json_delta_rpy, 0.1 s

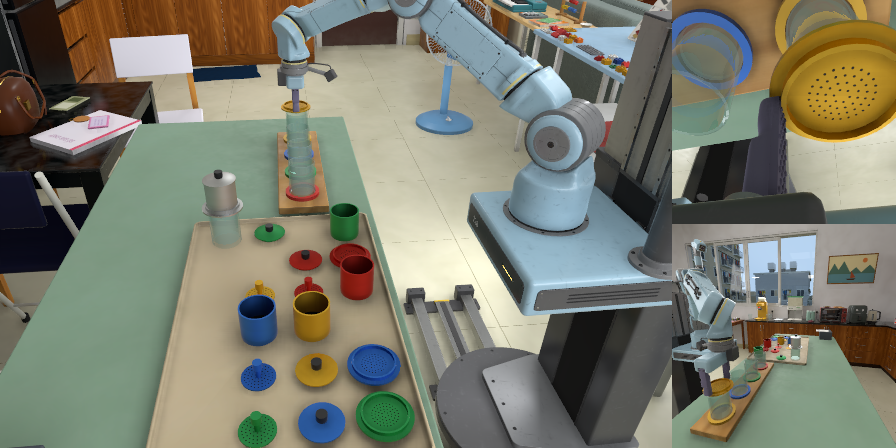R 546 -443 945, 1 -1 -100, -1 -100 1, 63. Base. Camera 587 881 1428, -9 -84 -54, -99 11 0

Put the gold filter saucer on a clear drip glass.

{"arm": {"position": {"x": 0.0, "y": 0.0, "z": -4.1}, "grip": 0.76}}
